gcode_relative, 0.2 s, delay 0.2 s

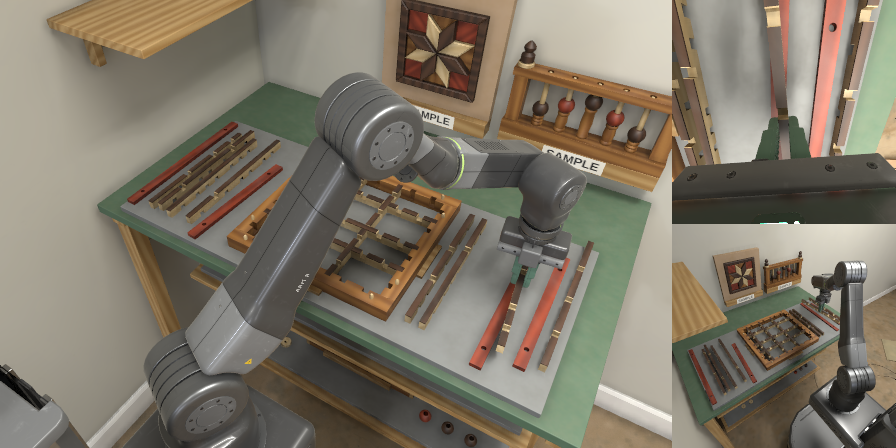R 564 -329 896, 0 0 -100, 11 -99 0, 11. Base. Camera -165 -384 1661, 61 39 -69, 53 -85 -1

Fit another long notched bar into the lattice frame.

G91 G1 X-16.3 Y50.5 Z1.7 A-0.1 B0.6 C11.5 S0.0
